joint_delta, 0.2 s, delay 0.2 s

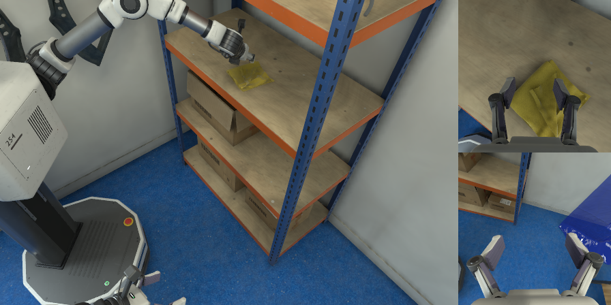R joints 138 43 112 86 -26 -1, 598 -322 934, 63 57 -52, 76 -57 30, 96. L joints 129 15 70 116 55 103, 689 526 1020, 16 68 -72, 98 -22 1, 63. Torso joints 602. Camera 761 -546 1763, -7 63 -78, 99 12 1

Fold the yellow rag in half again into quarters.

R500499500501500500500 L513508529489517534500
